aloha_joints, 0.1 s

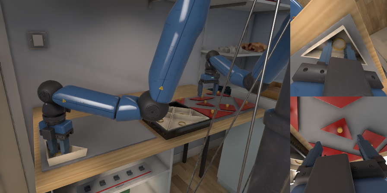R joints -2 18 91 0 -109 2, 540 -199 87, 0 0 -100, 0 -100 0, 94. L joints 69 8 93 0 -101 80, 224 596 25, 0 0 -100, 51 86 0, 35. Torso joints 734. Base. Camera -385 472 438, 90 -27 -33, -28 -96 3
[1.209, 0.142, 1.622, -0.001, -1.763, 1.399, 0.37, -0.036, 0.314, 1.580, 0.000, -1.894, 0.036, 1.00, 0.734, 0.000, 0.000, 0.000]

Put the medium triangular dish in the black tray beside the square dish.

[1.209, 0.143, 1.670, -0.001, -1.810, 1.400, 0.25, -0.035, 0.314, 1.580, 0.000, -1.895, 0.035, 1.00, 0.734, 0.000, 0.000, 0.000]
